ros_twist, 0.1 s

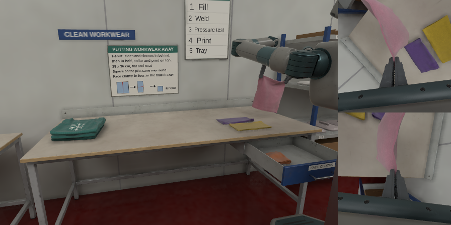R 712 -249 1104, 43 22 -88, 90 -1 44, 3. L 711 -23 1158, 37 -3 -93, -82 46 -34, 3. Base. Camera -725 997 1285, 95 -19 -24, -20 -98 -2

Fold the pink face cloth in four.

right_twist: {linear: {x: 0.060, y: -0.043, z: 0.013}, angular: {x: -0.26, y: -0.09, z: -0.10}}
right_gripper: {position: 0.004}
left_twist: {linear: {x: 0.056, y: -0.034, z: -0.049}, angular: {x: -0.22, y: -0.18, z: 0.61}}
left_gripper: {position: 0.004}
cmd_vel: {linear: {x: 0.000, y: 0.000}, angular: {z: 0.00}}
